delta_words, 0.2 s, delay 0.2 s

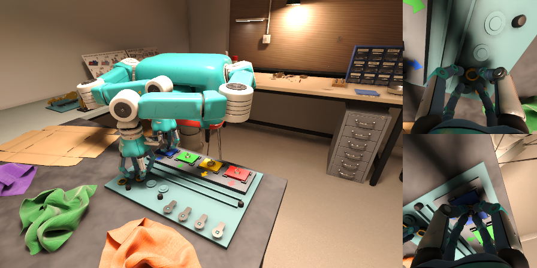R -134 375 634, 0 100 0, 98 0 -22, 15, tips 0 -13 122, 17 0 122, 0 15 122, -14 0 122. L -198 382 504, -1 100 1, 56 1 -83, 33, tips 0 23 123, 24 0 123, 0 -23 123, -23 0 123. Base. Camera 1221, -1 46 89, 100 3 0

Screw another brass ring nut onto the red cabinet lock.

R right 1 down 8 away 2 tipaway 1 cw 26 close 15t500519488i473500482m500471480r527500481 L right 0i500500500m500500500r499500500 B500500500
